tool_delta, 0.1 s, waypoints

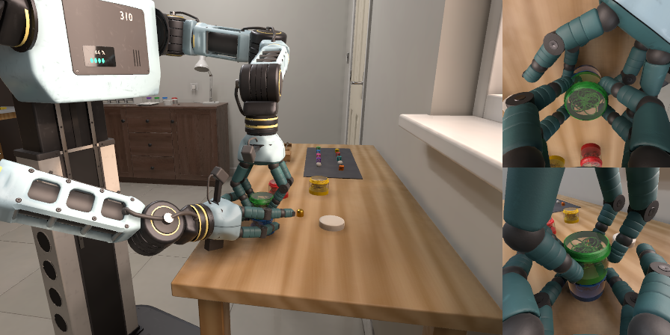R 14 259 587, 72 19 66, 68 0 -74, 112, tips 19 -66 131, 19 66 131, -19 31 137, -19 -30 137. L 17 236 589, 0 100 0, -95 0 31, 30, tips 19 23 130, 19 -23 130, -19 -23 130, -19 23 130. Base. Camera 1077, 0 27 96, 100 2 0

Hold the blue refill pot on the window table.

R500500501501499500500t500500500i500500500m500486498r500514498 L500500502500500617486t499486496i502525490m502525490r502475491 B500500500
